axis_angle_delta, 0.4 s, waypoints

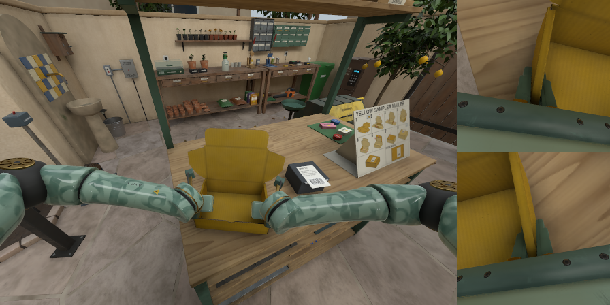R 480 -128 25, 55 -5 -84, -9 -100 0, 9. L 509 100 29, 57 -5 -82, -9 -100 -1, 9. Base. Head 0 37. Camera 170 1 514, 80 0 -60, 0 -100 0

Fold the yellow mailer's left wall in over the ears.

right position: 0.3 0.0 -0.2; rotation: -0.31 -0.94 0.15 0.5; gripper: 0.7
left position: 0.3 0.0 -0.3; rotation: 0.86 -0.34 0.39 0.7; gripper: 0.6
base: 0.0 0.0 -0.1
